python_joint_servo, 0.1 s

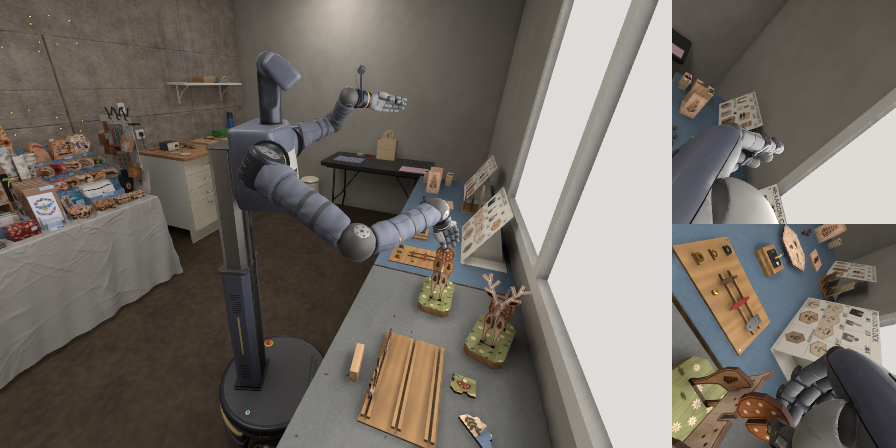R joints 62 30 -65 78 71 -51 -48, 665 -89 216, 42 -8 -90, 19 98 0, 0, tips 18 42 121, 21 59 124, 4 56 121, -12 66 122, -28 67 109. L joints 100 63 -60 135 34 -103 153, 514 291 669, 96 -25 -14, -25 -97 0, 96, tips 15 12 123, 21 -106 124, 4 -106 125, -13 -107 122, -28 -104 102. Torso joints 865. Base. Camera 300 -1036 744, -2 90 -43, 100 4 3
right.servo_j([1.077, 0.521, -1.127, 1.368, 1.239, -0.889, -0.838])
right.gripper.move(0.000)
right.move_thumb(0.018, 0.042, 0.121)
right.move_index(0.021, 0.059, 0.124)
right.move_middle(0.004, 0.056, 0.121)
right.move_ring(-0.012, 0.066, 0.122)
right.move_little(-0.028, 0.067, 0.109)
left.servo_j([1.740, 1.107, -1.054, 2.351, 0.585, -1.805, 2.678])
left.gripper.move(0.096)
left.move_thumb(0.015, 0.012, 0.123)
left.move_index(0.021, -0.106, 0.124)
left.move_middle(0.004, -0.106, 0.125)
left.move_ring(-0.013, -0.107, 0.122)
left.move_little(-0.028, -0.104, 0.102)
torso.move(0.865)
base.move(0.000, 0.000, 0.000)

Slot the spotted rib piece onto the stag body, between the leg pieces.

right.servo_j([1.078, 0.515, -1.121, 1.342, 1.282, -0.899, -0.885])
right.move_thumb(0.019, 0.060, 0.112)
right.move_index(0.021, 0.049, 0.120)
right.move_middle(0.005, 0.049, 0.117)
